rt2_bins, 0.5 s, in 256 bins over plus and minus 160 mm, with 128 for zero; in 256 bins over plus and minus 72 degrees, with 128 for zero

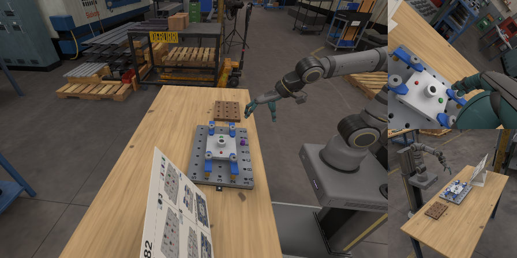R 430 22 227, 0 0 -100, 98 -19 0, 81, tips 13 -10 103, 20 90 104, 5 90 106. Base. Camera 597 641 633, 11 -78 -61, -99 -13 -1

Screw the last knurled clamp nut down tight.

0 128 127 128 128 128 128 0 128 128 128 128 128 128 128 128 128 128 128 128
